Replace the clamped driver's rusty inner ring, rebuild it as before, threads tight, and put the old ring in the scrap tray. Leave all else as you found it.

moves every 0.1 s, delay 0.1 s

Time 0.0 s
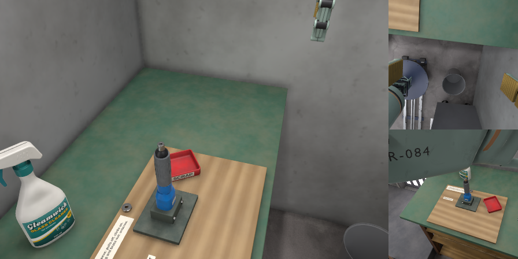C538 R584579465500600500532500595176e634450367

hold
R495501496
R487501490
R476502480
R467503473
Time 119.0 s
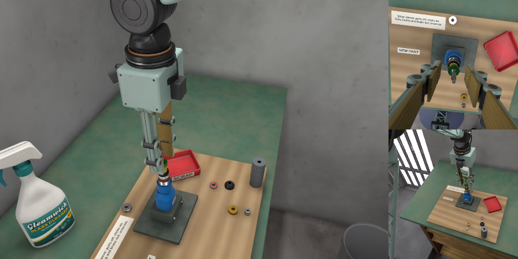C538 R480622382501600500532500595048e571470349

hold
R500500500500500500468
hold
hold
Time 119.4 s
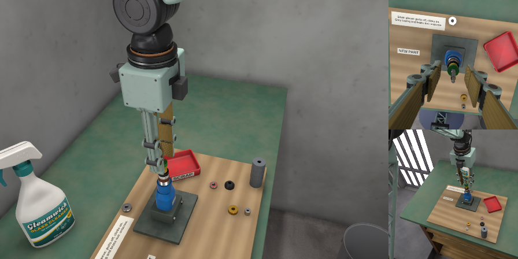C538 R480621382500600500532500595048e571469349

hold
hold
hold
R500499500
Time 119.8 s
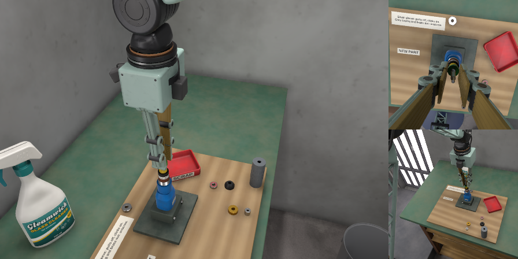C538 R480622382500600500532500595022e571469349

R500489500
R500476500
R500460500
R500454500
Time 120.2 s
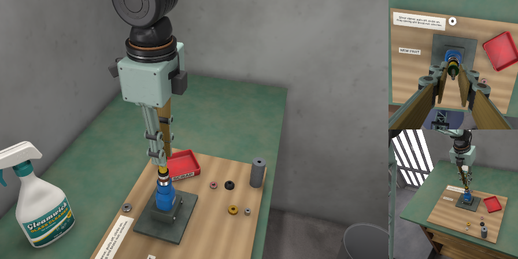C538 R480612382500600500532500595022e575466347

R501460499
R503474499
R510495497
R519513494
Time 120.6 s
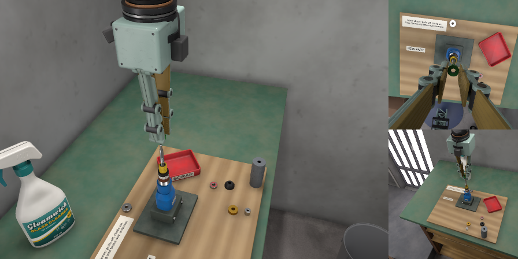C538 R482601381500600500532500595022e581463345

R528530491
R533539489
R535545489
R534546489
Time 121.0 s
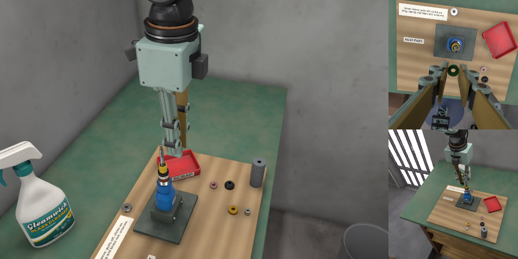C538 R493614377499600500532500595022e584461344

R533546489
R533546489
R532546490
R532547490
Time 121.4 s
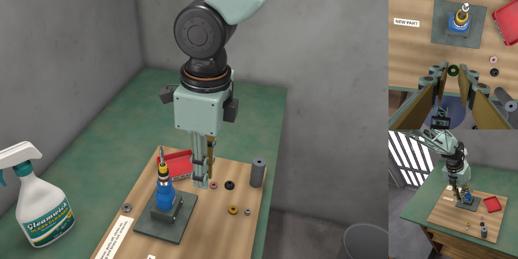C538 R507634373500600500532500595022e582462345

R532547490
R531547490
R530547490
R527545491
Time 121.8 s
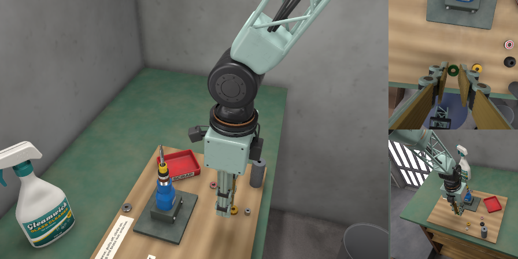C538 R522656368500600500532500595022e574468348

R520537493
R512526496
R506515498
R501508500
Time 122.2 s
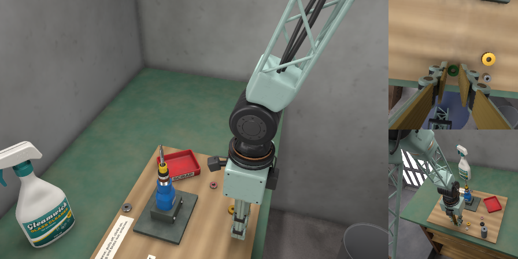C538 R528669366500600500532500595022e567473351

hold
R500501500500500500519
R500501500
hold
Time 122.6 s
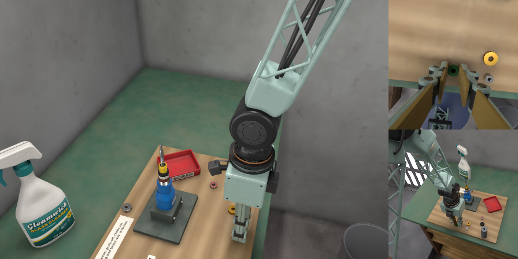C538 R528669366500600500532500595023e566474352

hold
hold
hold
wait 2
R497491501
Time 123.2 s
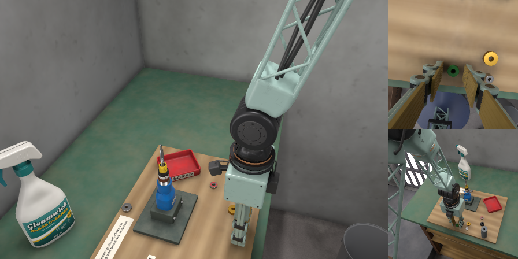C538 R528669366500600500532500595041e566474352

R493481502
R484470505
R474465508500500500507
R466461511
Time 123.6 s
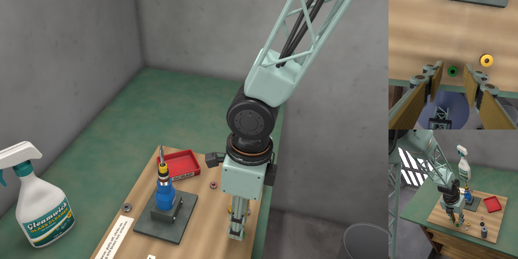C538 R523660367500600500532500595041e573469349

R463461512
R460462513
R459463513
R457464514
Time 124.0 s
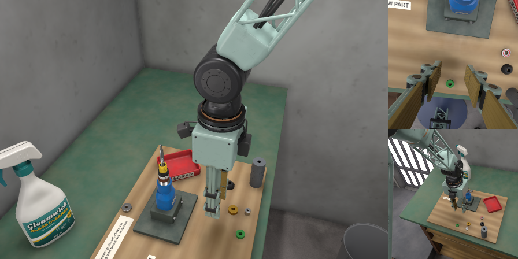C538 R507643373500600500532500595048e576466347

R456466514
R456469515
R457474514
R464485512
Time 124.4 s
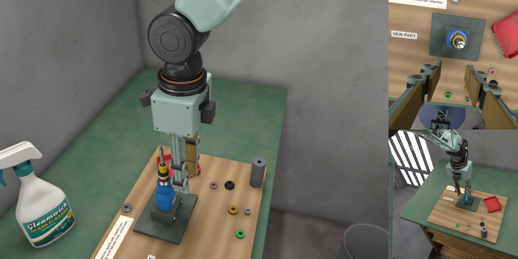C538 R489629379501600500532500595048e572469348

R473494508
R486500505
hold
hold
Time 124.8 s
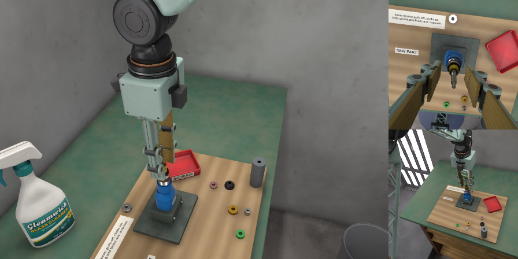C538 R480626382501600500532500595048e569471350

R500501500
hold
hold
R500500500500500500464
